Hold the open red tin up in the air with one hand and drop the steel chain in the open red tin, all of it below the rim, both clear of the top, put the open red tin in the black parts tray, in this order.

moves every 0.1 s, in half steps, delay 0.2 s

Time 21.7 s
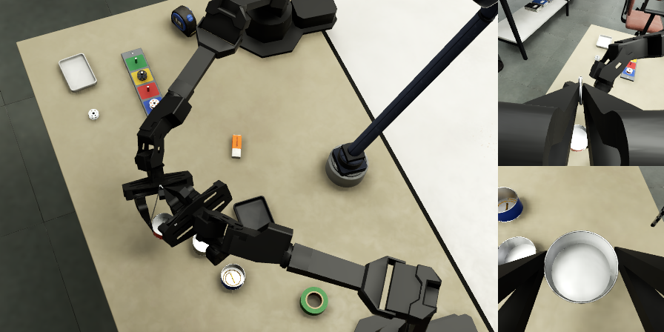C563 R484889405518567428403500475054 L487839402448558563577500564002

hold
hold
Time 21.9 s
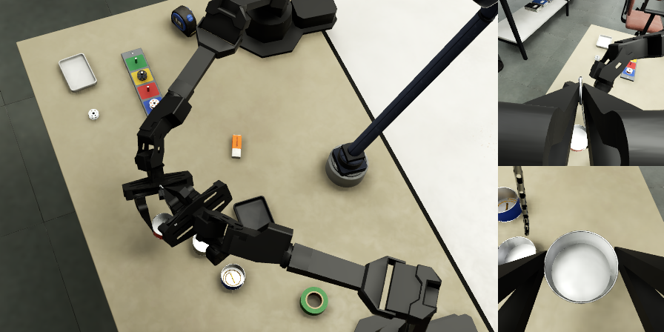C563 R484889405518567428403500475054 L487839402448558563577500564002

hold
hold
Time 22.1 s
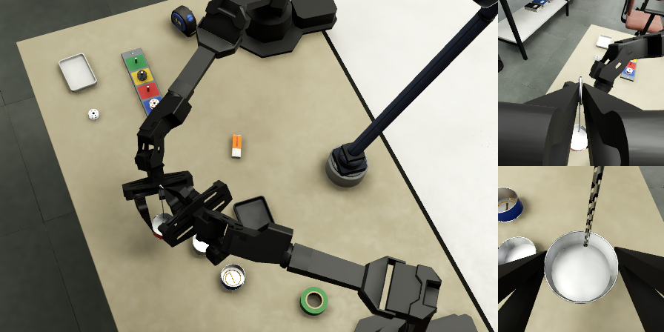C563 R484889405518567428403500475054 L487839402448558563577500564002

hold
hold
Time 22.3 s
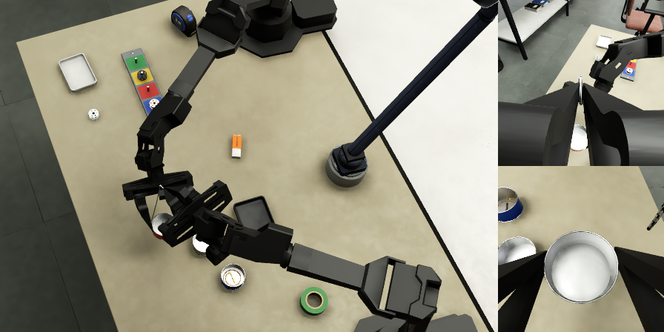C563 R484889405518567428403500475054 L487839402448558563577500564002

hold
hold
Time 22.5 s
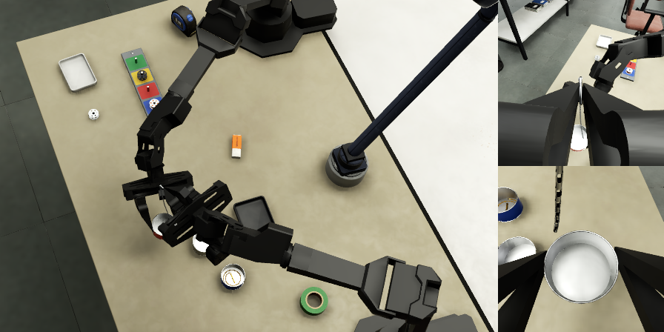C563 R484889405518567428403500475054 L487839402448558563577500564002

hold
hold
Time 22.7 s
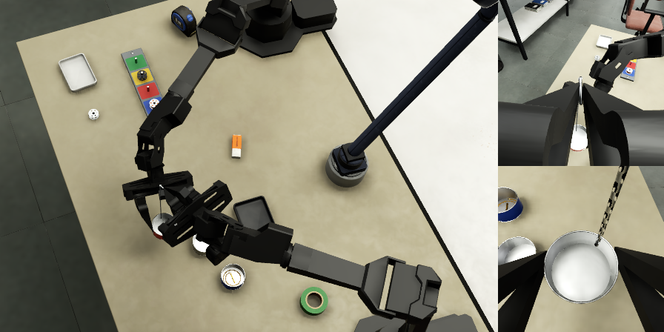C563 R484889405518567428403500475054 L487838402448558563577500564002

hold
hold
